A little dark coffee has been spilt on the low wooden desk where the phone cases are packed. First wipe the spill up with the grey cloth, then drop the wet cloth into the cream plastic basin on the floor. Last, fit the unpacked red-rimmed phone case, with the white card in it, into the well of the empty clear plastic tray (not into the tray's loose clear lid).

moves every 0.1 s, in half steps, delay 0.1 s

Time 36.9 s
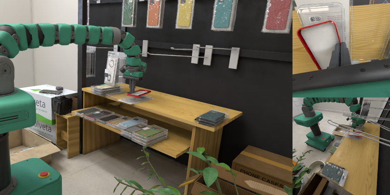C514 R484585594500600504416498554002e438505555

R487500490498522507500
R489500493498514504500
R493498495500508503500
hold
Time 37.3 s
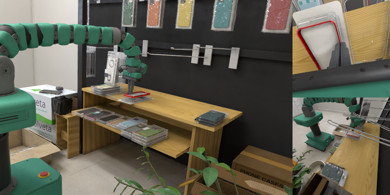C514 R482585592496600503423495564002e438505554

hold
hold
R500500497
R500504497
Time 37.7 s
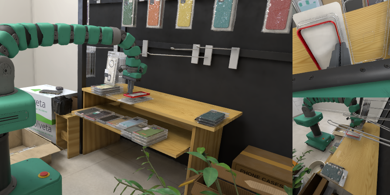C514 R482586592496600503424495564002e438505554

R502506496
R502506496
R502506496
R500504497504500505500
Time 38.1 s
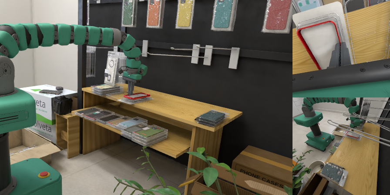C514 R482588591496600503424495564002e439506554

R500504500506500508500
R500504500509500508500
R499504498508500507500
R499502498
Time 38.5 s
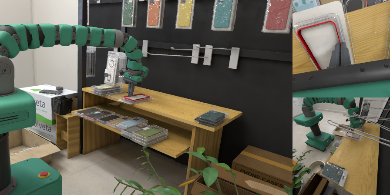C514 R483589591491599508424487564002e442507551

R498500501
R500500500500500500500
R500502500
R500496500
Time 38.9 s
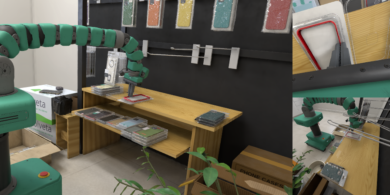C514 R483590591490599509424487564002e443507551

hold
hold
R499498498
hold
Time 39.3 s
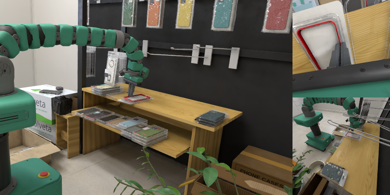C514 R483590591490599509424487564002e443507551

hold
R500498500500500500510
R500496500
hold
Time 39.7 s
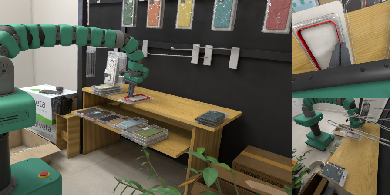C514 R483590591490599509424487564012e443507551

hold
R499494498
R499482498
R496466498500500500516
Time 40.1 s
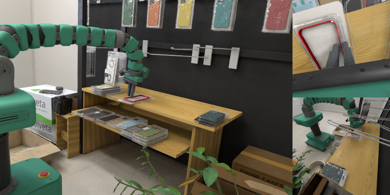C514 R483588591490599509424487564012e443506551

R488456489500500497500
R479452476499500493524e467438478
R475456466500500490500e461438470
R471466464500498490500e465442462
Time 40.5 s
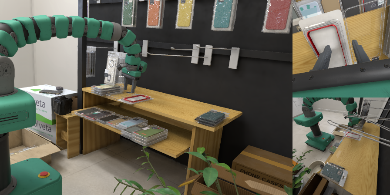C514 R479580587495599509424490564052e437494546

R473468466500498490500e465452459
R471472464499500493520e468464456
R475474466499500493500e478466453
R474478467499498493500e493462447
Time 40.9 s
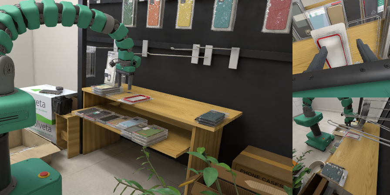C514 R473574579501600510423495564072e430484536

R475476469499498493508e510456441
R479476473499500493500e516456446
R483478475499500496500e516462459
R491484482500500497500e512476473
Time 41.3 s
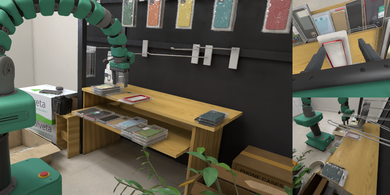C514 R468570574508599509422500563080e432475525

Re507490487
R499498496
hold
hold
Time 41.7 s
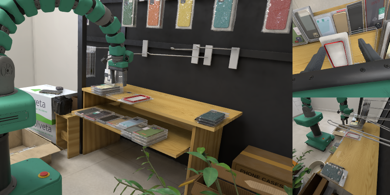C514 R467570573508599509422500563080e433474523

hold
hold
hold
hold
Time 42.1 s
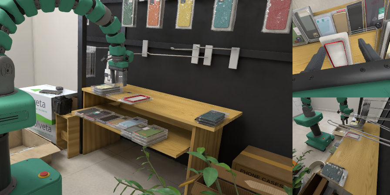C514 R467570573508599509422500563080e433474523

hold
hold
hold
hold
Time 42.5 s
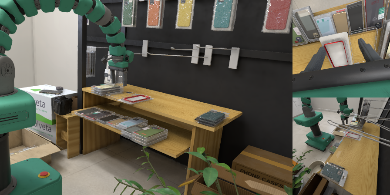C514 R467570573508599509422500563080e433474523

hold
hold
hold
hold
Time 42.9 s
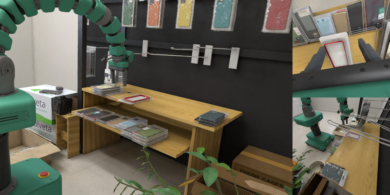C514 R467570573508599509422500563080e433474523

done
